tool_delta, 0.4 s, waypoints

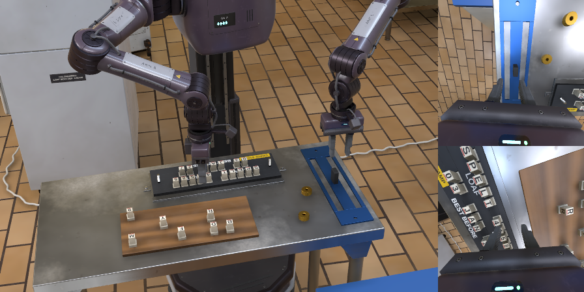R -91 1049 1437, 0 100 0, -3 0 -100, 44. L 300 1014 1474, 0 100 1, -99 0 -12, 34. Base. Camera 1118, -2 55 83, 100 4 0

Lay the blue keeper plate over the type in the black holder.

R608600498500500536500 L509511530500501492500 B500500500
